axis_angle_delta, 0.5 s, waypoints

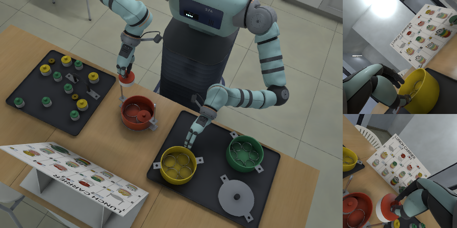R 564 -115 260, 0 -1 -100, 100 -9 0, 3, tips 13 28 104, 13 49 105, 6 38 53. L 628 171 91, 51 -4 -86, -85 7 -52, 26, tips 13 -20 104, 18 -59 105, 3 -59 105. Base. Camera 1118 222 1125, -48 -13 -87, -40 91 8

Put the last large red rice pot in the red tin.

right position: -0.3 1.6 -15.5; rotation: 0.97 0.19 0.12 0.3; gripper: 0.0; thumb: 0.1 1.2 -0.4; index: 0.2 -1.2 -0.4; middle: 0.0 -0.1 0.1
left position: 0.0 0.0 0.0; gripper: 2.7; thumb: 0.0 0.0 0.0; middle: 0.0 0.0 0.0
base: 0.0 0.0 0.0
